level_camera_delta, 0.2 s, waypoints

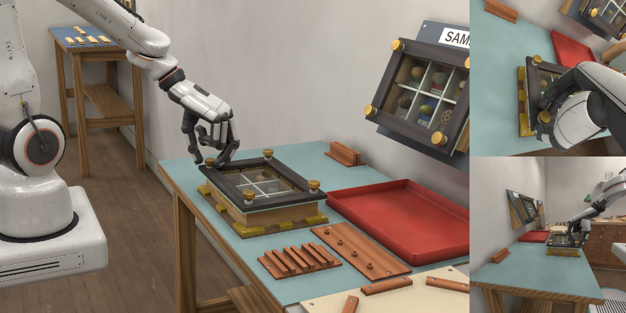R -56 463 1307, 0 100 -1, 99 0 -13, 29, tips 21 41 176, 33 92 178, 9 90 178, -14 57 93, -31 55 85. Base. Camera 555, 0 33 94, 100 -1 0

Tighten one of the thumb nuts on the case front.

R500501500500502500492t500504500i500497500m500497500r500501499l500500500 B500500500
